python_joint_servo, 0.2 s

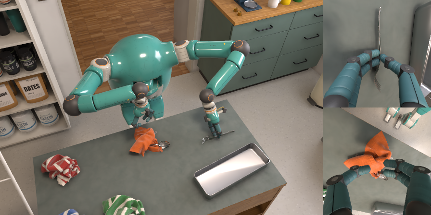R joints 118 61 -64 117 107 -98 -35, 412 -100 975, -1 0 -100, -51 86 0, 26, tips 0 -22 130, 12 21 131, -12 21 130. L joints 134 78 -112 121 -107 68 78, 535 261 881, 40 18 -90, 91 1 41, 0, tips 0 14 146, 12 -2 147, -12 -1 145. Torso joints 386. Base. Camera 1274 -280 2101, -62 20 -76, 32 95 -1
right.servo_j([2.054, 1.061, -1.112, 2.050, 1.872, -1.715, -0.615])
right.gripper.move(0.026)
right.move_thumb(0.000, -0.022, 0.130)
right.move_index(0.012, 0.021, 0.131)
right.move_middle(-0.012, 0.021, 0.130)
left.servo_j([2.332, 1.357, -1.955, 2.117, -1.863, 1.190, 1.363])
left.gripper.move(0.000)
left.move_thumb(0.000, 0.014, 0.146)
left.move_index(0.012, -0.002, 0.147)
left.move_middle(-0.012, -0.001, 0.145)
torso.move(0.386)
base.move(0.000, 0.000, 0.000)

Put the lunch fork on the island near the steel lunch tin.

right.move_middle(-0.012, 0.021, 0.131)
left.servo_j([2.333, 1.357, -1.955, 2.117, -1.863, 1.191, 1.363])
left.gripper.move(0.003)
left.move_thumb(0.000, 0.017, 0.146)
left.move_index(0.012, -0.005, 0.147)
left.move_middle(-0.012, -0.004, 0.145)
